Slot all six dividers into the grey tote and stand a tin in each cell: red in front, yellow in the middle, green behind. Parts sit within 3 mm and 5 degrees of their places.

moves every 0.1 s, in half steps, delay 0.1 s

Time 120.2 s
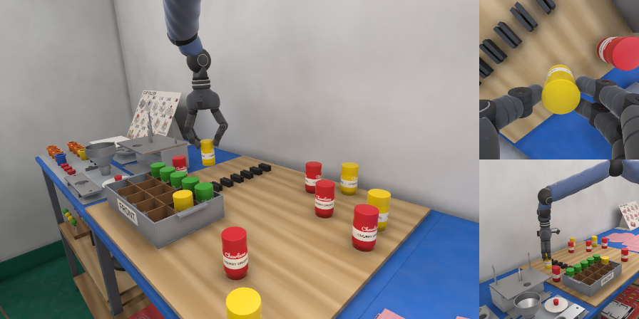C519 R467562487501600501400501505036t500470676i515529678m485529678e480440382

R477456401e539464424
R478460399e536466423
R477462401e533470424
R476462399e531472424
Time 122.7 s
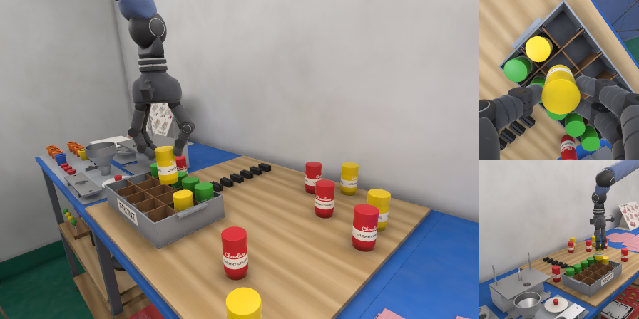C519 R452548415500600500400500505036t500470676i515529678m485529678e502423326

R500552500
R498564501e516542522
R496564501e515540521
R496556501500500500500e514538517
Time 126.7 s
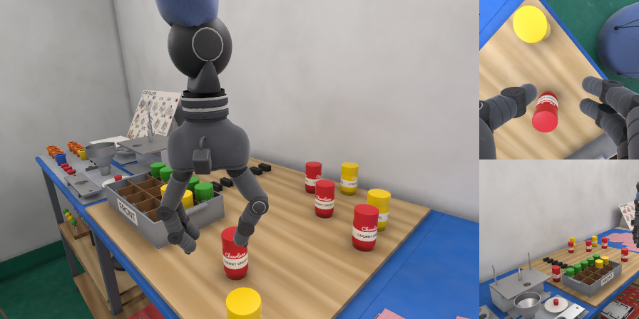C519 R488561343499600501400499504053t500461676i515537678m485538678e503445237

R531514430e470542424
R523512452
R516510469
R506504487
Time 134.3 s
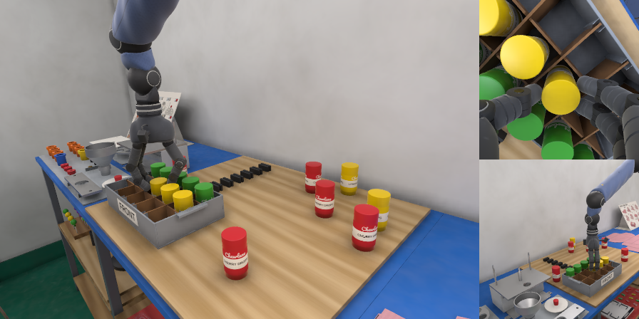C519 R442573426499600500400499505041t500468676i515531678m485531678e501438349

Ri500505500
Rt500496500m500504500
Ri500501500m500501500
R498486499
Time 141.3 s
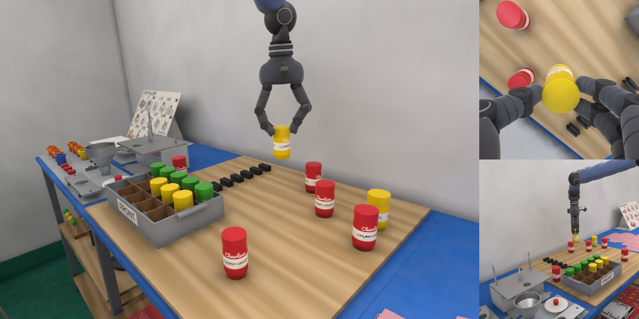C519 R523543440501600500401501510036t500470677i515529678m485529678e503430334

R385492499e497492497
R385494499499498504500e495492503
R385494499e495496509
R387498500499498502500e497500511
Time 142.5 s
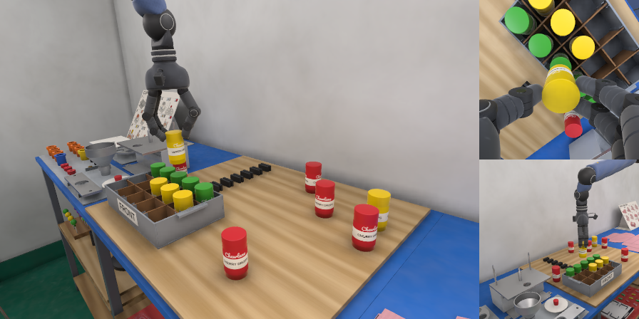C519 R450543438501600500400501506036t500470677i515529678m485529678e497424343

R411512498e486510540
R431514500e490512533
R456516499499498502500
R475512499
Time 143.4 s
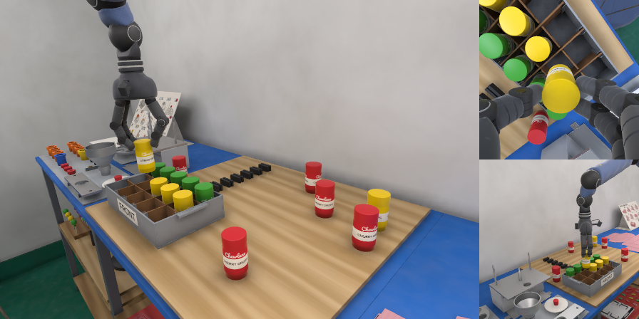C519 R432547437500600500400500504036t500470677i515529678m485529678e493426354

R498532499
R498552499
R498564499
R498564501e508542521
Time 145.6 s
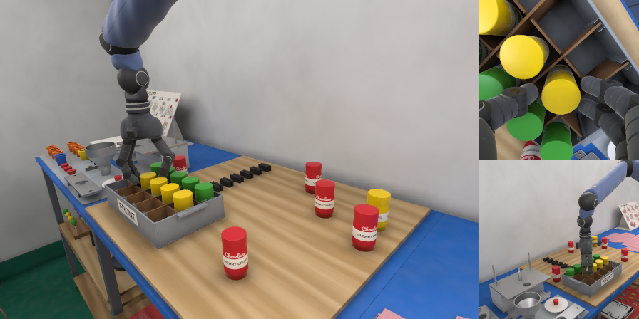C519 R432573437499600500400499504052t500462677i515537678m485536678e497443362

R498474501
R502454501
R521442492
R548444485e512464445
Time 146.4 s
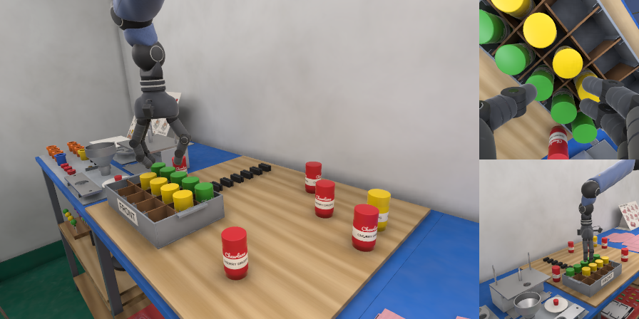C519 R448559432499600500400499504054t500461677i515537678m485538678e501434345

R601494470
R599494469
R599496469
R598496471
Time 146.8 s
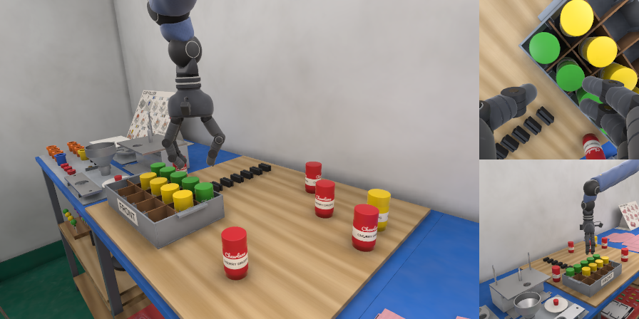C519 R471558426499600500400499504054t500461677i515537678m485538678e507434330

R601498470e514504448
R600498472e510502453
R600498472e511506457
R601500470e510506459
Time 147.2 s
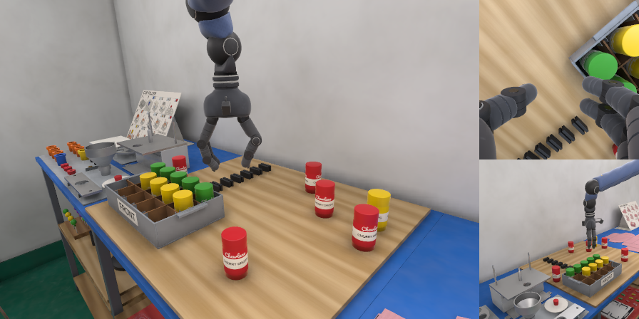C519 R493558419499600500400499504054t500461677i515537678m485538678e510435317

R601500470e511510464
R601500470e510512467
R599502469e507512475
R599502469
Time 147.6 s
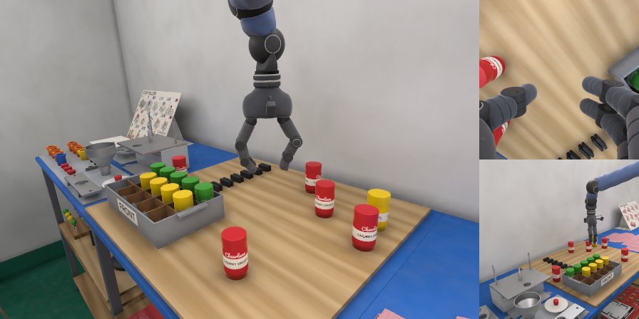C519 R513559413499600500400499504054t500461677i515537678m485538678e512436309

R601502470
R599504469
R599504469
R598504471e504510501
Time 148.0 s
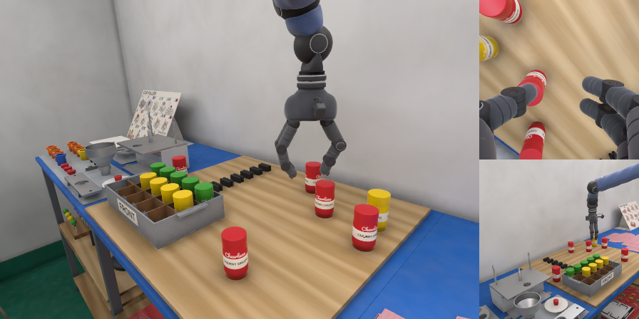C519 R539560405499600500400499504054t500461677i515537678m485538678e514439304

R598506471
R594508472
R585512475
R571514479
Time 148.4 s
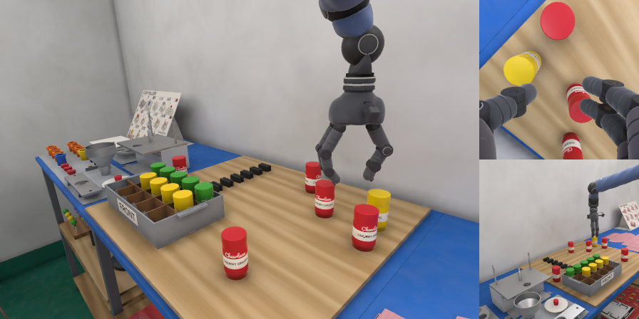C519 R561562399499600500400499504054t500461677i515537678m485538678e515442305

R548514485
R528512492
R509506498
R500502500
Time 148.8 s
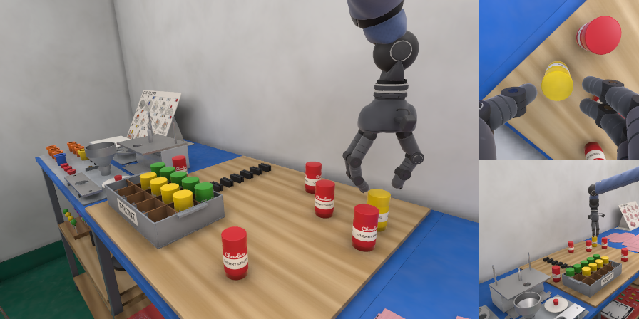C519 R573566395499600500400499504054t500461677i515537678m485538678e516446307

hold
hold
hold
R498500501
R498506501
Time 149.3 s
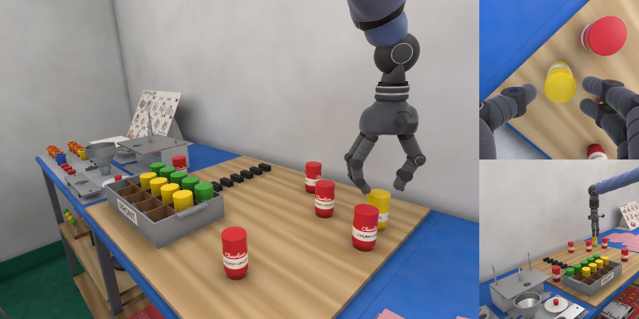C519 R574567395500600500400500504054t500461677i515537678m485538678e516446307

R496508501
R496508501
R498506499
R498508499
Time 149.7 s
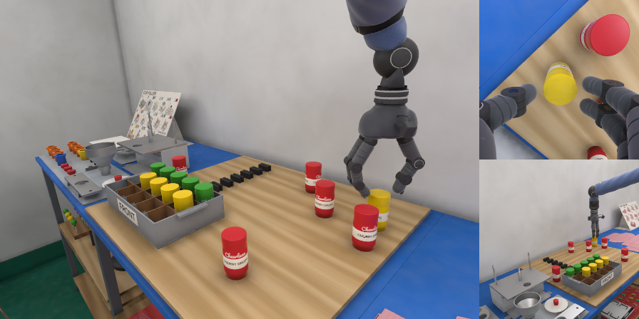C519 R574569395500600500400500504054t500461677i515537678m485538678e516447307

R498508501
R498508501t500501500i500499500m500499500
R496508501t500505500i500494500m500494500
R496508499
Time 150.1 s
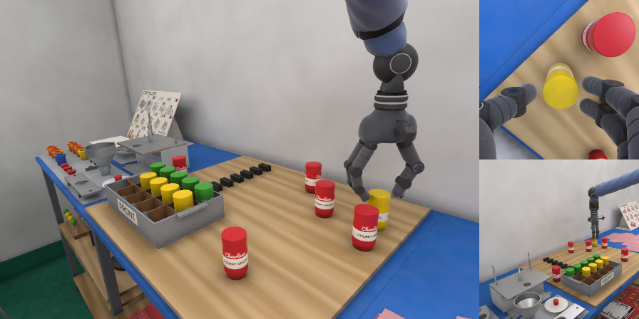C519 R574571395500600500400500504054t500461677i515537678m485538678e517449307

R498506499t500505500i500494500m500494500
R498506501t500505500i500494500m500494500
Rt500505500i500494500m500494500
Rt500505500i500494500m500494500
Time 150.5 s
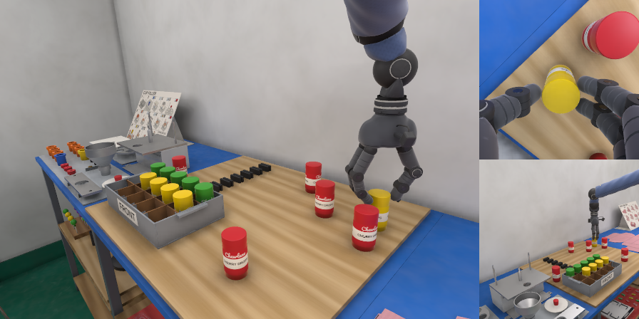C519 R574574395500600500400500504041t500467677i515531678m485531678e517450307

Rt500504499i500497499m500498499
Rt500509497i500494498m500494498
Rt500514495i500490496m500490496
R498482501i500489497
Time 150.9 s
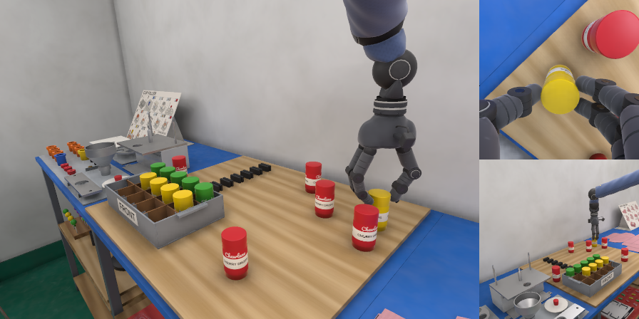C519 R574574395500600500400500504038t500469677i515529679m485529678e517450307

R496458501t500514496i500488497m500489497
R487428502t500514496m500489497
R475406505
R454408515
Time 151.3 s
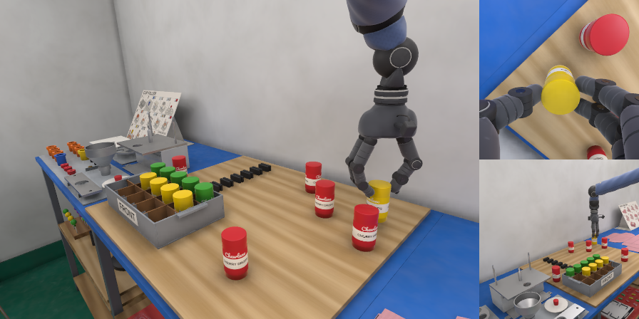C519 R573566395500600500400500504036t500470676i515528678m485529678e516446306

R425426526
R404448534
R399462537
R394472539e491482510
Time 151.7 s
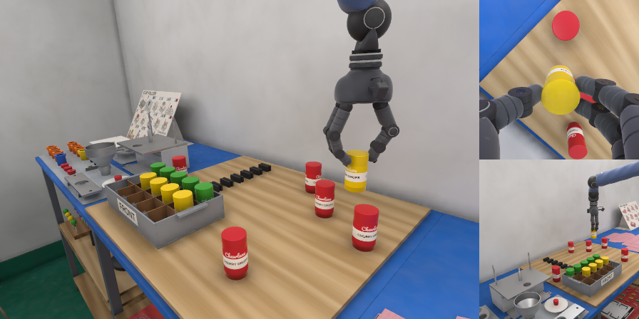C519 R559550400501600500400501504036t500470676i515528678m485529678e513437303

R390478540e492484514
R390482538e495490517
R390484538e496494522
R390488538e492488527
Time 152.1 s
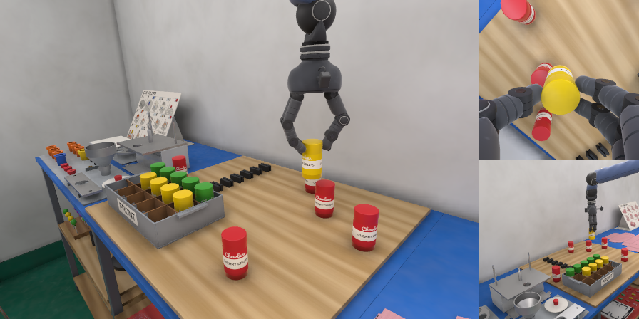C519 R536545409501600500400501504036t500470676i515528678m485529678e511432305

R390492538e479466535
R390492538e478468539
R390494538e486486540
R392496539e492496541
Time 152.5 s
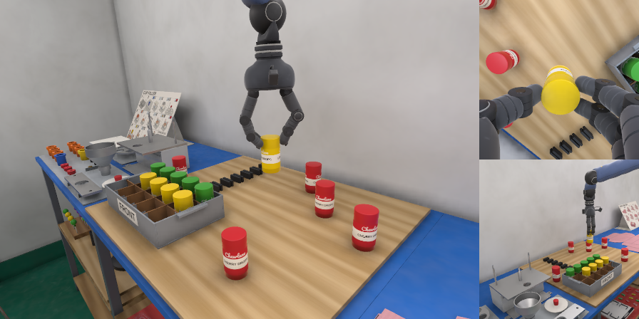C519 R513544417501600500400501504036t500470676i515528678m485529678e506426312

R392496539e491498545
R390498538e489502549
R388500540e488502553
R392500539e488502555
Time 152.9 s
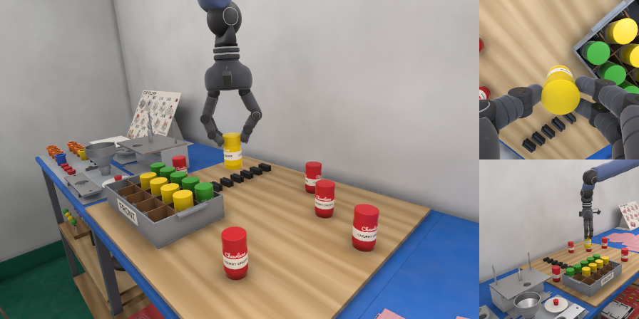C519 R489544425500600500400500504036t500470676i515528678m485529678e504424322

R390500538e484504560
R390502538e481504563
R390504538e480506567
R390504538e477506568
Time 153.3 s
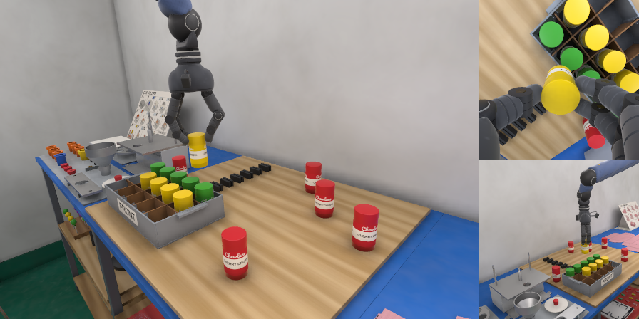C519 R466544433500600500400500504036t500470676i515528678m485529678e499423335

R393504537e473508569
R392504539e468508572
R395504537e466508571
R400504535e467510569
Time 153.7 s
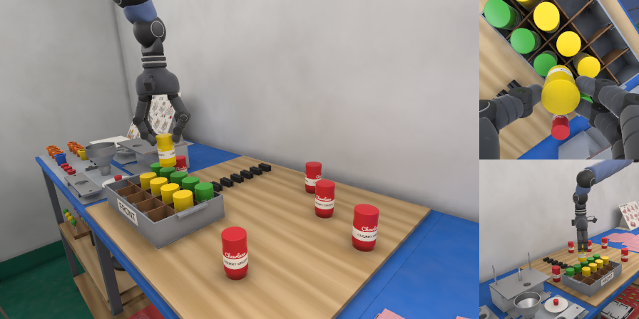C519 R443546441500600500400500504036t500470676i515528678m485529678e492423351

R412504530e469512562
R432504524e476510545
R454504515e483508530
R472500508
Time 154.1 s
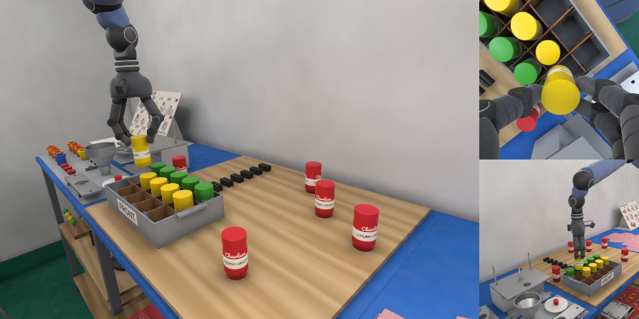C519 R424547448500600500400500504036t500470676i515528678m485529678e485424365

R489498503
hold
hold
R498500499
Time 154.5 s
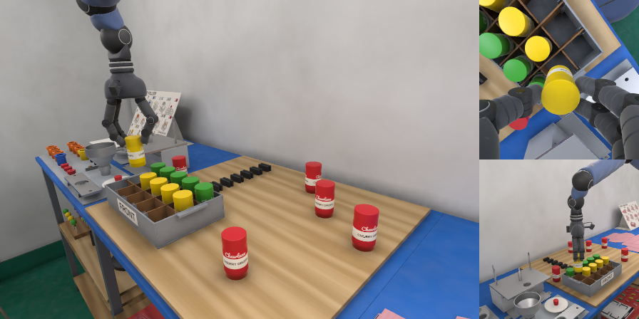C519 R421548449500600500400500504036t500470676i515528678m485529678e483425367

R496514499
R497532497
R497552497
R498564499501500498500
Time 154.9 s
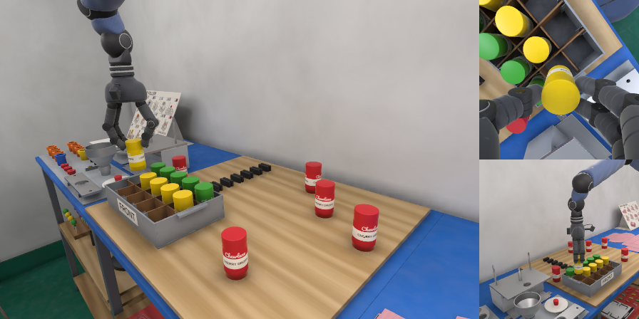C519 R421551448499600500400499504036t500470676i515528678m485529678e484427368

R496566501e505540525
R496558501
R498548499
R498538499
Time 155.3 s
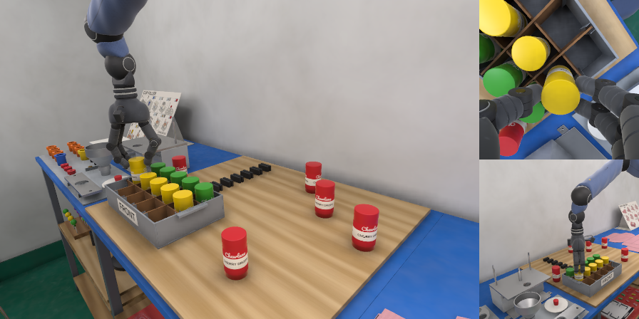C519 R421566448500600500400500504036t500470676i515528678m485529678e486436373

R498528499
R498518499
R498506501
R496500501
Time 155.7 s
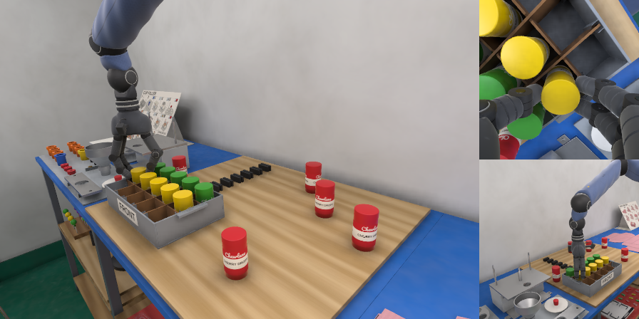C519 R421573448500600500400500504036t500470676i515528678m485529678e487441375

hold
hold
R498502499t500511497i500491497m500492498
Rt500504499i500497499m500497499
Rt500499500i500501500m500501500
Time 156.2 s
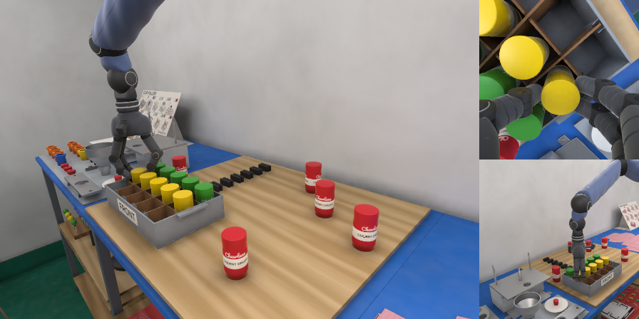C519 R421573448500600500400500504036t500470676i515528678m485529678e487441375

Rt500498500i500502500m500502500
Rt500497500i500503500m500503500
Rt500496500i500504500m500504500
Rt500493500i500508500m500507500
Rt500495500i500506500
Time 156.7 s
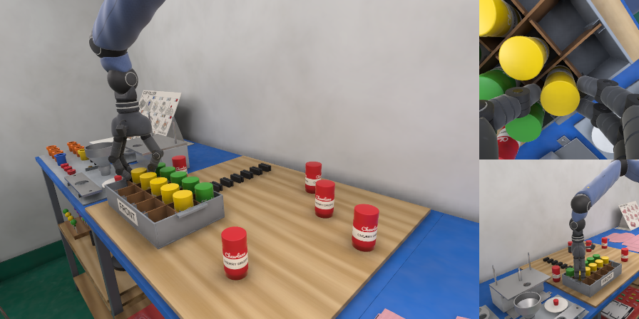C519 R421573448500600500400500504043t500466677i515532678m485532678e487441375

Rm500505500
R498494501
R498474501m500501500
R499450498e494466486
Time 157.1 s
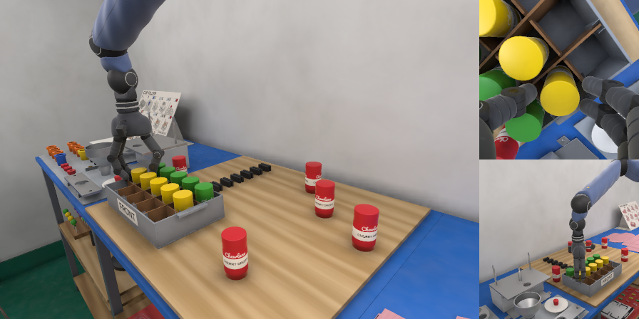C519 R421573448500600500400500504054t500461677i515537678m485538678e487441375

R508428486m500499500e500450465
R524418470
R545436447
R562462427
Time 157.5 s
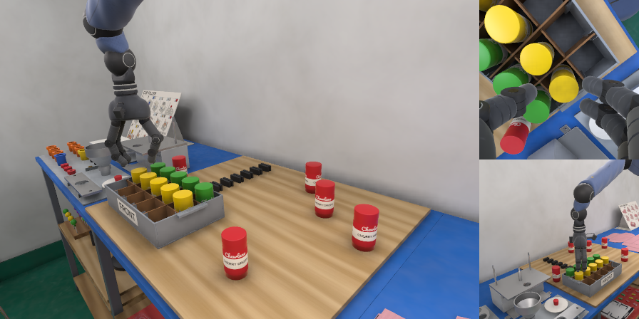C519 R424559445500600500400500504054t500461677i515537678m485538678e488431367

R569482416e548486402
R570490412e547492399
R567496416e544498401
R569500416e541504397
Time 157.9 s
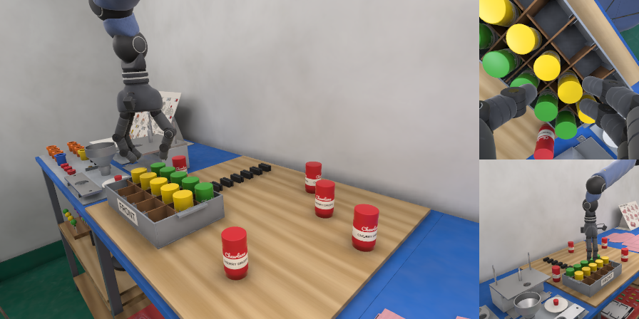C519 R438554428500600501400500504054t500461677i515537678m485537678e498427345

R569504416e537508398
R569506416e536512394
R570508414e532514395
R567510416e525516395
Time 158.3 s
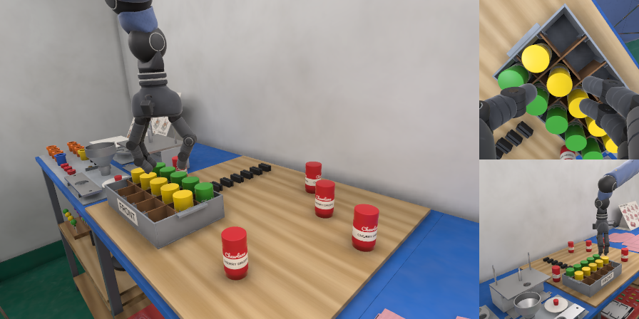C519 R454555409500600501400500504054t500461677i515537678m485537678e506428322

R567512416e521518394
R568514418e518522393
R568514418e514524391
R567516416e509526392
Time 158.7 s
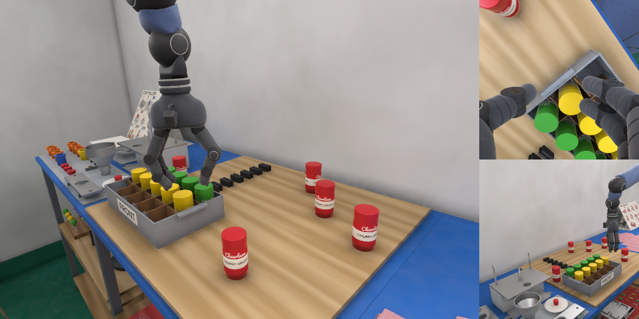C519 R470558390500600501400500504054t500461677i515537678m485537678e511432298

R566516418e507528393
R563518421e503532399
R557518427e498530408
R549518440e495526425
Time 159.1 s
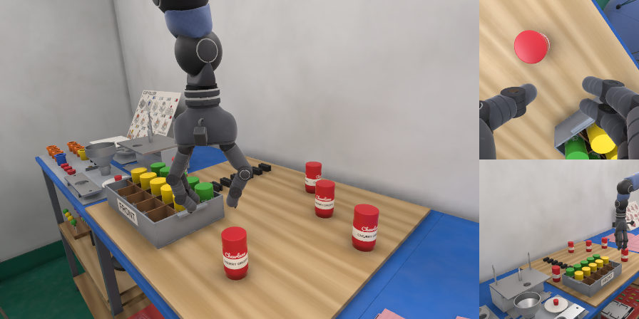C519 R485562372500600501400500504054t500461677i515537678m485537678e512438274

R535516458498500499500
R520512475
hold
R499500498
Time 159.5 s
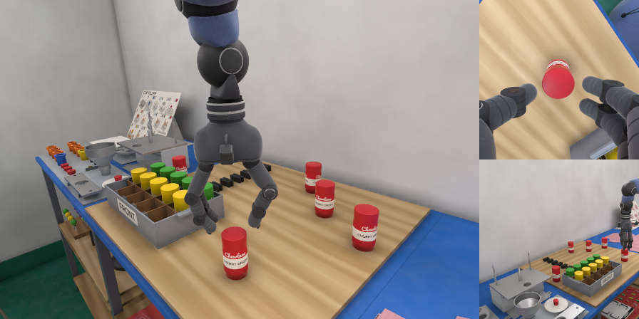C519 R493566362499600500400499504054t500461677i515537678m485537678e511442262

hold
hold
hold
R498500501
R498506499
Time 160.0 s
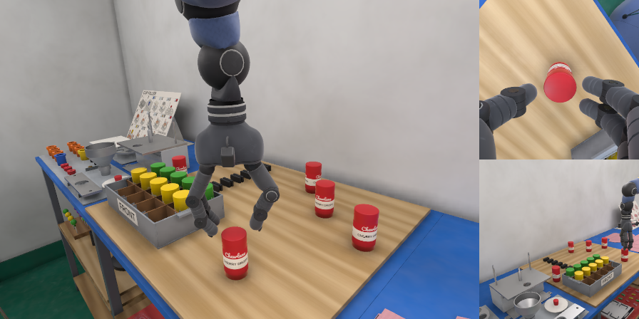C519 R494567361500600500400500504054t500461677i515537678m485537678e511443262

R498508499
R498508501
R498508501
R498508501
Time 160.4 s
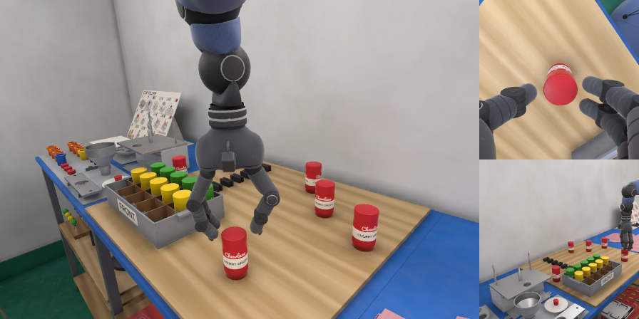C519 R494569361500600500400500504054t500461677i515537678m485537678e512444262

R498508499
R496508499t500501500i500499500
R496508501t500505500i500495500m500495500
R498508501
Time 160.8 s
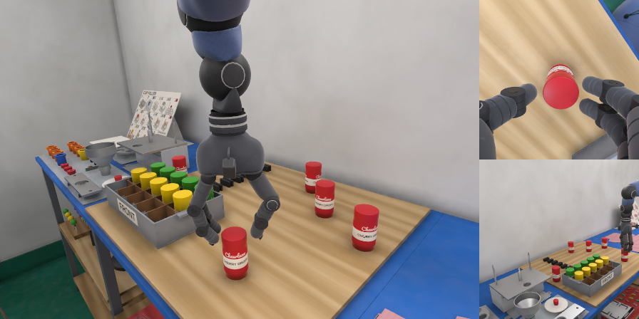C519 R494571361500600500400500504054t500461677i515537678m485537678e512445263

R498506501t500505500i500495500
R498506499t500505500i500495500m500495500
Rt500505500i500495500
R498500501t500505500i500495500m500496500
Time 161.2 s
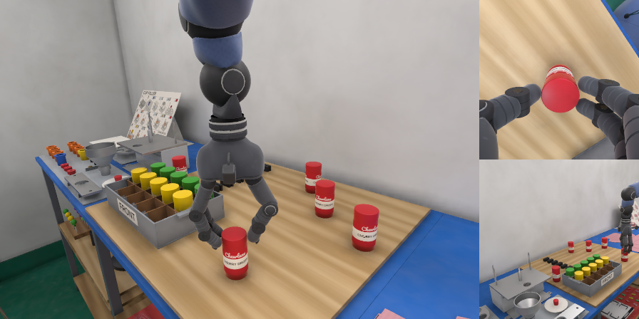C519 R494573361500600500400500504042t500467677i515532678m485532678e513447263

Rt500501500i500499500m500500501
Rt500506498i500496499m500496499
Rt500511497i500492498m500492498
R491488503t500514496i500489497m500489497
R482474511t500513496e496482507
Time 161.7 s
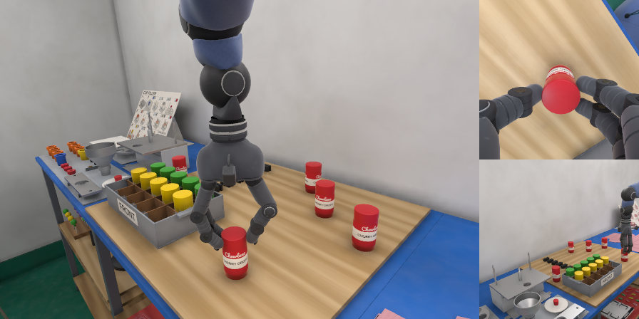C519 R494573362500600500400500504037t500470676i515530678m485530678e513447263

R465460527t500514496i500488497m500489497e495470524
R443448544e497464545
R428448553e497462560
R425450557e494462567
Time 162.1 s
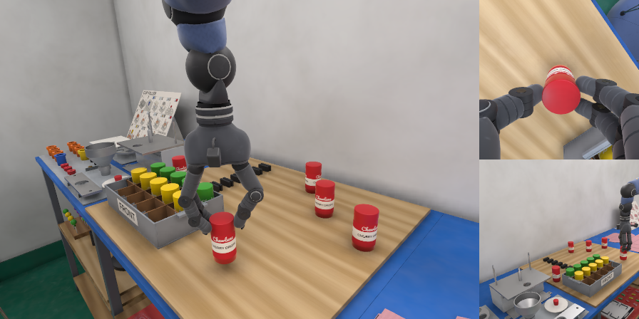C519 R487566367500600500400500504036t500471676i515529678m485529678e512441270

R423456556e494466569
R422456558e491466572
R422460558e488468574
R425462557e487470571
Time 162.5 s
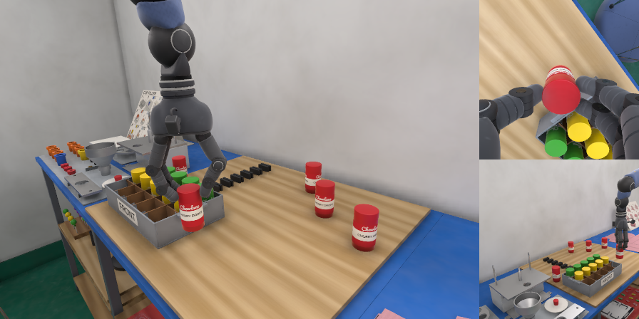C519 R470556379501600500400501504036t500471676i515529678m485529678e510431287

R430464552e485474564
R439470544e486480554
R454478534e490488539
R470484522
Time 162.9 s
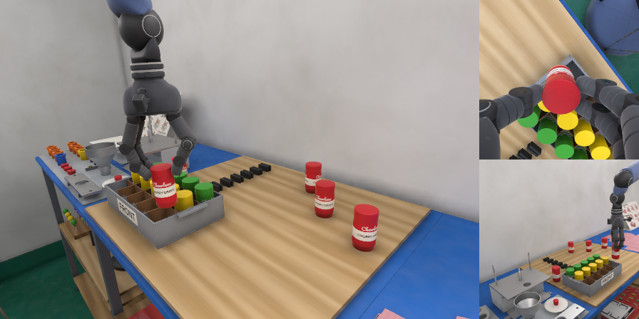C519 R455549390500600500400500504036t500471676i515529678m485529678e506424303

R481490513
hold
R496496501
hold
